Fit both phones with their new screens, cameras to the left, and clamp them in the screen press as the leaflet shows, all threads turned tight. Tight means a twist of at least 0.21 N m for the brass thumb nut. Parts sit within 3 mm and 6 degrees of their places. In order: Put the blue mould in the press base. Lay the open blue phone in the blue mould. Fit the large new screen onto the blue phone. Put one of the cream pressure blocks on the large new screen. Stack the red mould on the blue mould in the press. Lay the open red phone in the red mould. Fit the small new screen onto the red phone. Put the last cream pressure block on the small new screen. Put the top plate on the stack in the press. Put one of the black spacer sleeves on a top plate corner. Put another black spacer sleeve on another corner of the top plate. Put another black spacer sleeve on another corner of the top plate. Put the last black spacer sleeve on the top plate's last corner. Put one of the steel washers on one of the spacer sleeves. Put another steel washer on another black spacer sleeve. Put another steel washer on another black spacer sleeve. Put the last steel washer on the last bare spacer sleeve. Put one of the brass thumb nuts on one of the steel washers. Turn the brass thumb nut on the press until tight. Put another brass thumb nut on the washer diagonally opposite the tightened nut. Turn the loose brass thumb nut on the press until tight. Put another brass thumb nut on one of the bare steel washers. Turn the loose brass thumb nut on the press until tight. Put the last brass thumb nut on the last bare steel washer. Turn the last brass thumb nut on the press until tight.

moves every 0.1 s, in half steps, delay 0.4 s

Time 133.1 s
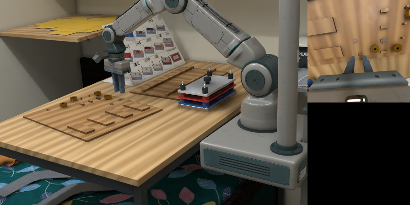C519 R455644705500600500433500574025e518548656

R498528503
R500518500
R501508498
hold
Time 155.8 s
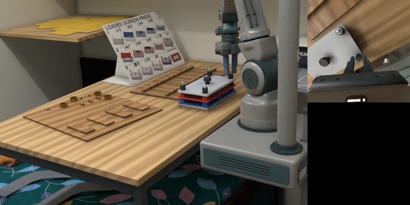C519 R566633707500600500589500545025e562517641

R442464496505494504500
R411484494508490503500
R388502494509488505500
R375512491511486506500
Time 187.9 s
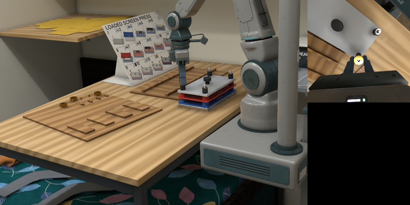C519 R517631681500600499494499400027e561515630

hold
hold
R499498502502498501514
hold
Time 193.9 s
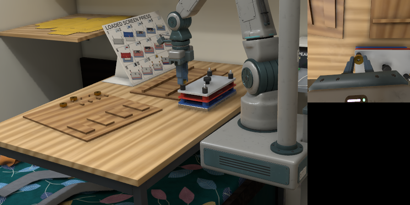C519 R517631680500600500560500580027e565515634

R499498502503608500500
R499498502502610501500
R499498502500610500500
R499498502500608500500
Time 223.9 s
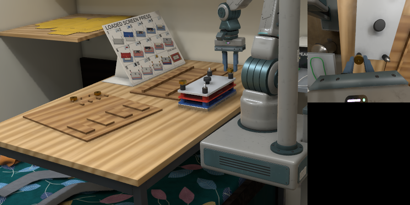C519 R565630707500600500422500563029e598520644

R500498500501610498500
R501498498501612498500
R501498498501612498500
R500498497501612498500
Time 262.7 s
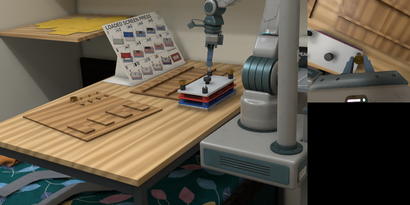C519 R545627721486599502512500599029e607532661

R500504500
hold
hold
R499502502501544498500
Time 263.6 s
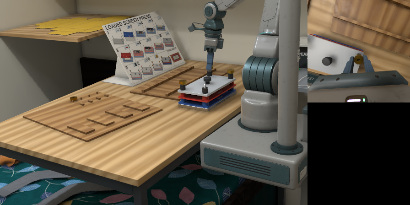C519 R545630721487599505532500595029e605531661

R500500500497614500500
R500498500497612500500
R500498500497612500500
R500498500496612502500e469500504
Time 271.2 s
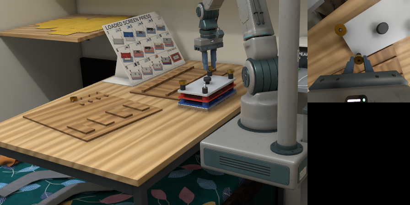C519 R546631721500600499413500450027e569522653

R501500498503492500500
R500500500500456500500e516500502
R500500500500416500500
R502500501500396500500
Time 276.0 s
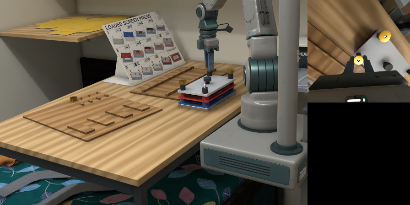C519 R546631721500600500513500401027e577523655

R499498502503602500500
R499498502503566500500
hold
R499498502500504500500
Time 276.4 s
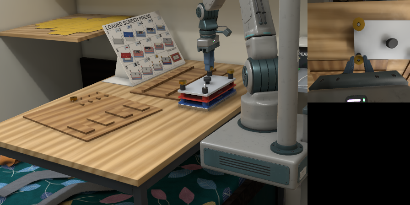C519 R546631721500600499440500420027e573522654

hold
hold
R499498502501498498514
hold
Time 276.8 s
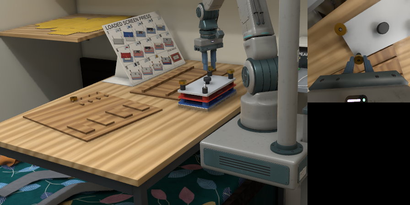C519 R546631721500600500414500449027e569522653

R500498500500498500500
hold
R501500498500492500500
R500500500500456500500
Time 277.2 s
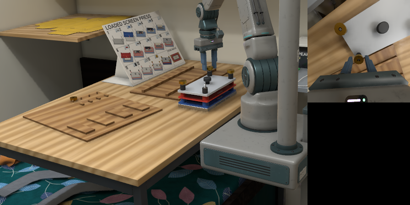C519 R546631721500600500414500449041e569522653

R500500500500416500500e521502506
R500500500500396500500
R501502498498392499500
R500500500498392499500
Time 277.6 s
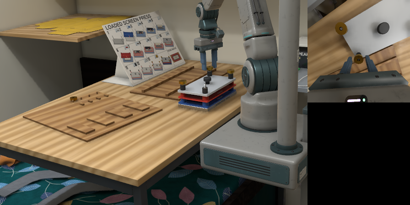C519 R546631721500600500417500445041e569522653

R500500500499392502500e525504510
R500500500499392502500
R500500500500392500500
R497500500500390500500e525506510
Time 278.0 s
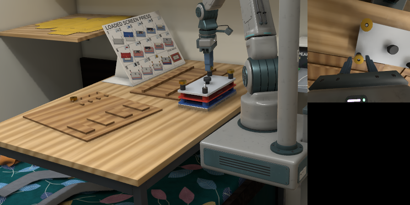C519 R546631721501600500476500403041e573522654

R500500500498390499500
R503500500498392499500
R500500500500392500500e530508511
R498500499499392502500
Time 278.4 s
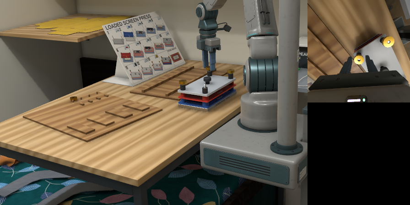C519 R545631721500600501551500414041e578523655

R502502501497392500500
R500502500498392499500e532514515
R498500499500392500500
R501500498500392500500
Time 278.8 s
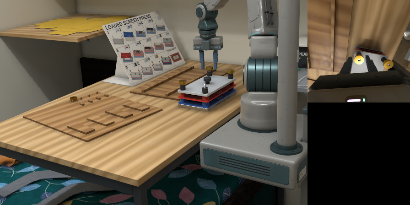C519 R546631721500600500599500485041e586525658

R500500500498392499500e536518518
R500502500498392499500
R502500501497398500500
R500500500500434500500
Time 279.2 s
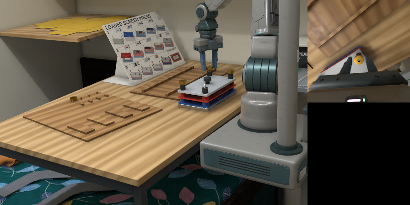C519 R545631721500600500586500551041e590527660

hold
R498500499500496500500
R500500500500500500460
hold
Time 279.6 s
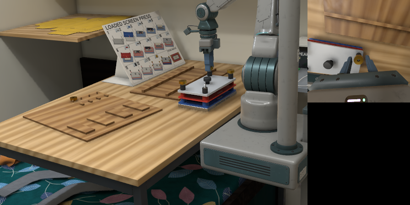C519 R545631721500600500529500596041e598531664

hold
hold
R500500500500508500500
R500500500500544500500
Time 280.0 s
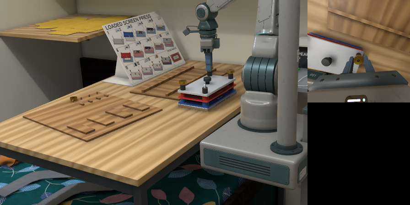C519 R545631721500600500524500597027e599531664

R500500500500584500500e474486487
R500500500500604500500
R500500500502608501500
R500500500503608500500e467482484
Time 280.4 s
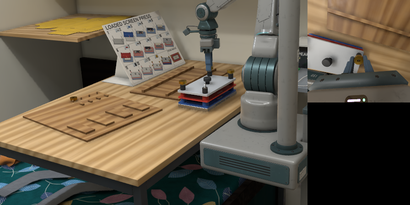C519 R545631721500600500529500596027e598531664

R500498500501608498500
R500498500501608498500
R500498500501610498500
R500498500501610498500e471490488
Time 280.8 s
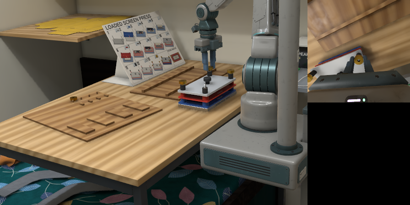C519 R546631721500600500591500542027e590527660

R500498500501608498500
R500498500501608498500
R498498499501608498500
R497498500501608498500
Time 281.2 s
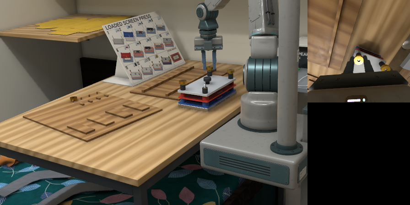C519 R546631721500600500597500474027e585525658

R499498502501608498500e481496492
R499498502503608500500
R499498502503608500500
R499498502503608500500
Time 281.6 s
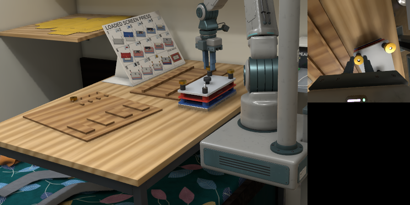C519 R546631721500600500551500414027e579523656

R499498502503610500500
R499498502503610500500e482498494
R499498502503602500500
R499498502503564500500
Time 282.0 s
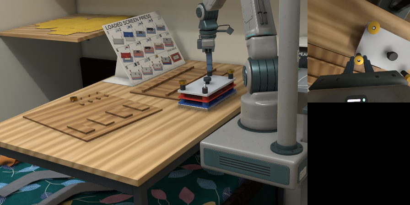C519 R546631721500600499475500403027e575522655

R499498502501524498500
R499498502501504498500
hold
hold
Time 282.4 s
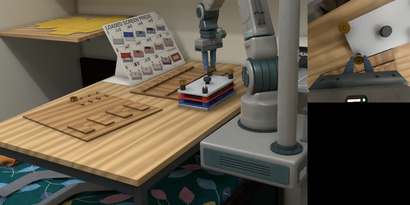C519 R546631721500600499416499445027e570522653

R499498502501498498514
hold
hold
hold
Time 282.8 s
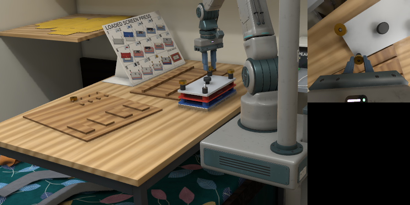C519 R546631721500600499414500450027e570522653

R500500500500492500500
R500500500500456500500
R500500500499416502500
R500500500499396502500
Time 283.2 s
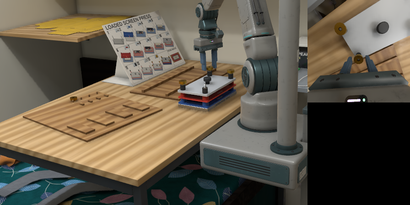C519 R546631721501600500414500449041e569522653

R502500501500392500500e527502508
R500500500500392500500
R501500498500392500500
R500500500500392500500
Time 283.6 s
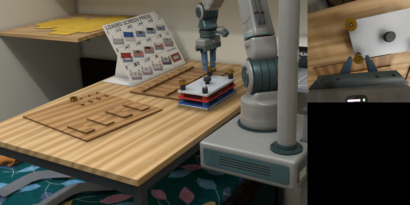C519 R546631721500600500440500420041e571522653

R500500500498392499500e527506511
R500500500498392499500
R500500500497390500500
R498500499499390502500
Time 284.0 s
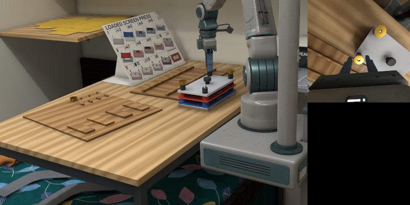C519 R546631721500600500514500401041e576522655

R500500500500392500500e530508511
R500500500500392500500
R500502500498392499500
R500502500498392499500e532514515
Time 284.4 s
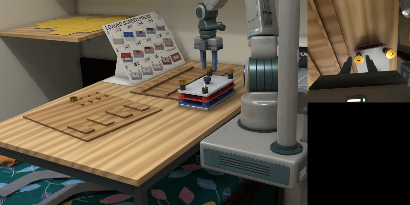C519 R545631721500600500580500441041e581523657

R500500500497392500500
R502500501499392502500
R500500500500392500500e536516516
R498500499500392500500
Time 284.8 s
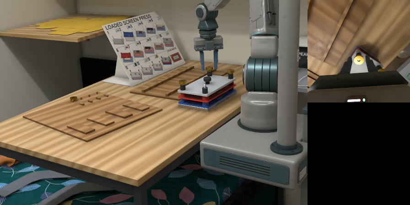C519 R545631721500600500599500514041e587525659

R500500500498398499500
R502500501498434499500
hold
hold
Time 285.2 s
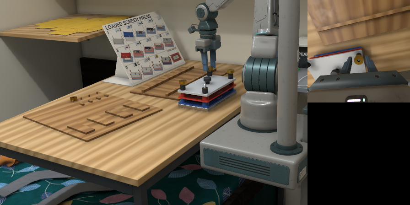C519 R545631721500600500560500580041e594528662

R498502499500500500460
hold
R500500500
hold
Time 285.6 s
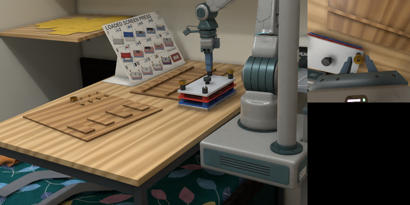C519 R546631721500600500525500597041e598531664

R500500500502508501500
R500500500502544501500e489494494
R500500500502584501500
R500500500502604501500
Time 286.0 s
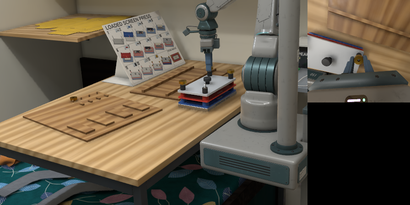C519 R545631721500600500524500597027e598531664

R500500500501608498500
R500500500501608498500e465484486
R500500500501610498500
R500500500503610500500
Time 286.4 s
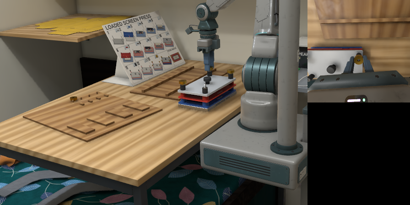C519 R545631721500600500568501574027e594528662

R500500500503608500500
R500500500501608498500e473492489
R500498500501608498500
R500498500501608498500
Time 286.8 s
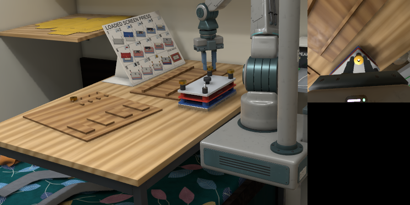C519 R546631721500600500600500504027e587525659

R499498502501608498500
R499498502500608500500
R499498502500608500500e481496492
R499498502501610498500
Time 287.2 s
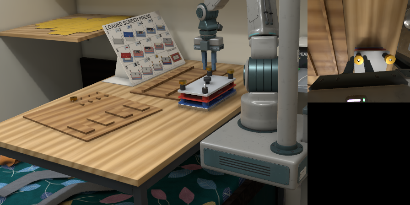C519 R546631721500600500580500440027e582524657

R499498502501610498500
R499498502501608498500
R499498502503608500500e482496494
R499498502503608500500
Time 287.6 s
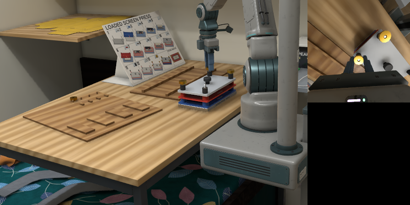C519 R546631721500600500514500401027e577523655

R499498502503602500500
R499498502501566498500
hold
hold
